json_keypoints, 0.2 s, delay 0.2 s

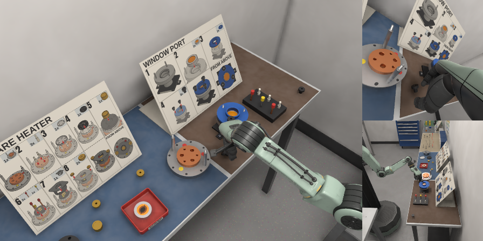R 592 184 932, -4 -11 -99, 93 -35 0, 22, tips 20 27 149, 20 85 150, 8 53 90, -13 49 80. Camera 90 686 1899, 55 -34 -76, -53 -85 0
{"arm": {"points": [597.4, 197.1, 1050.9, 572.5, 191.5, 931.8, 612.0, 176.5, 931.7], "thumb": [19.9, 27.3, 148.5], "index": [19.8, 84.6, 149.7], "middle": [7.8, 52.7, 89.9], "ring": [-13.3, 48.6, 79.5]}}

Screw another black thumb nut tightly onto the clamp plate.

{"arm": {"points": [616.4, 206.1, 1050.5, 586.0, 199.8, 932.7, 620.1, 174.7, 932.8], "thumb": [19.5, 26.6, 148.7], "index": [20.1, 85.1, 149.9], "middle": [7.7, 52.7, 90.4], "ring": [-13.3, 47.9, 79.6]}}
